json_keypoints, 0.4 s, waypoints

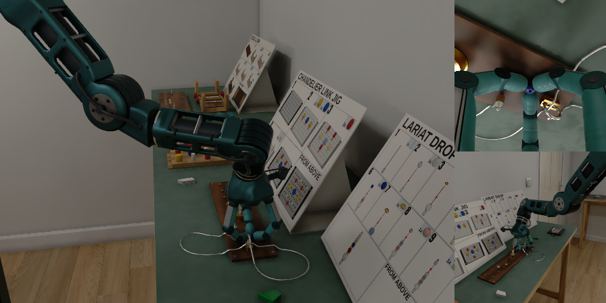R 513 -125 8, 3 -4 -100, -5 -100 4, 10, tips 0 -13 137, 11 6 137, -13 7 137. Camera 344 -913 505, 14 92 -35, 99 -16 -2
{"arm": {"points": [508.8, -119.7, 127.5, 513.5, -110.1, 7.1, 512.1, -140.1, 8.4], "thumb": [0.0, -12.9, 137.0], "index": [10.8, 6.2, 137.4], "middle": [-12.6, 7.3, 137.2]}}

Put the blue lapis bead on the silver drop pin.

{"arm": {"points": [508.9, -119.8, 138.1, 513.4, -115.2, 17.8, 512.4, -135.1, 18.7], "thumb": [0.0, -8.5, 133.3], "index": [4.8, 2.2, 131.9], "middle": [-6.5, 3.2, 131.5]}}
